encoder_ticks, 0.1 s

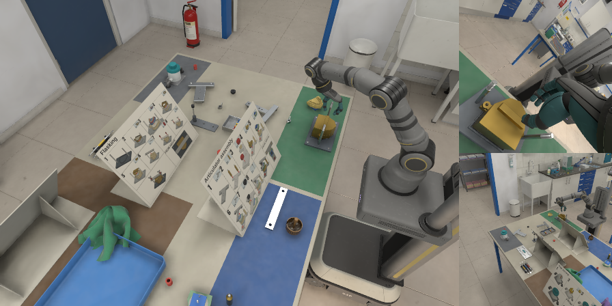R joints 5 35 -29 79 0 104 149, 379 -198 151, -1 3 -100, -100 7 1, 29, tips 13 19 105, 18 60 105, 4 60 106. Torso joints 516. Base. Camera 418 862 1032, 24 -59 -77, -93 -37 -1
2101,2452,1713,2944,2047,3226,3742,29,13,19,105,18,60,105,4,60,106,516,0,0,2048

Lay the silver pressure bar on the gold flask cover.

2065,2431,1728,2962,2015,3214,3716,46,13,10,105,18,69,106,4,69,106,516,0,0,2048
